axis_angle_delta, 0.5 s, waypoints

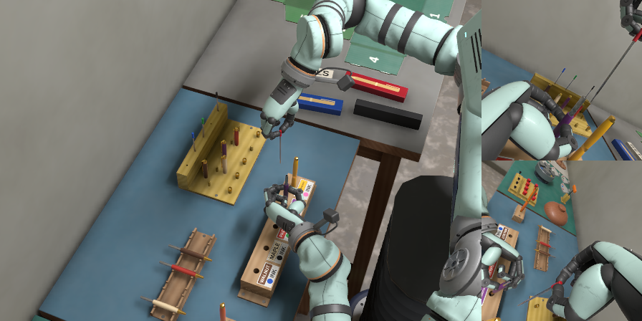R 445 -1 1086, -1 -1 -100, 61 79 -1, 0, tips 15 30 90, 16 44 92, 6 36 57. L 418 20 957, 4 -98 -17, -100 -5 3, 0, tips 15 -29 90, 16 -47 92, 5 -37 54. Base. Camera 319 777 1999, 15 -60 -78, -97 -24 0

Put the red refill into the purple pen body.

right position: 0.0 0.0 0.0; gripper: 0.0; thumb: 0.1 0.2 -0.1; index: 0.0 -0.2 -0.1; middle: 0.0 0.0 0.0
left position: 0.0 0.1 -0.9; rotation: 0.43 -0.90 -0.01 2.5; gripper: 0.0; thumb: 0.1 -0.4 -0.1; index: 0.1 0.4 -0.2; middle: 0.0 0.0 0.0
base: 0.0 0.0 0.0
